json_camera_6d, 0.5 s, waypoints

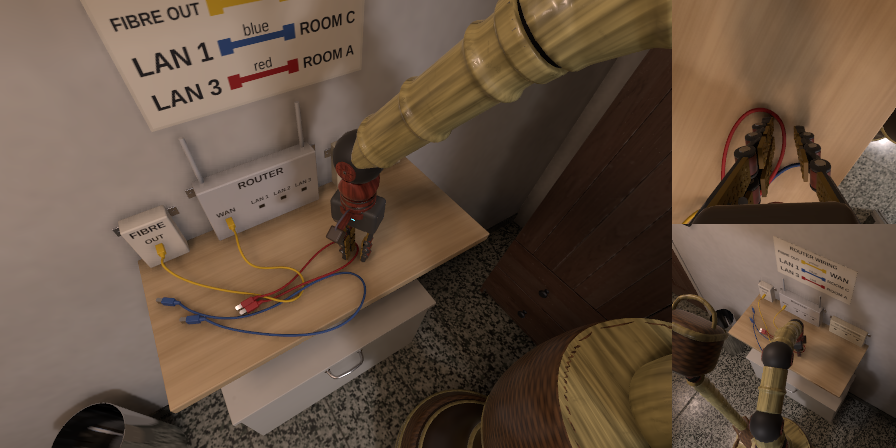R 46 60 720, 3 59 81, 88 36 -30, 24. Camera 624, -1 -62 -78
{"arm": {"position": [0.046, 0.060, 0.720], "rotation": [0.472, -0.722, 0.506, 0.881, 0.363, -0.303], "gripper": 0.024}}

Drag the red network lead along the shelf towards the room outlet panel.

{"arm": {"position": [0.046, 0.062, 0.723], "rotation": [0.471, -0.722, 0.506, 0.882, 0.363, -0.301], "gripper": 0.000}}
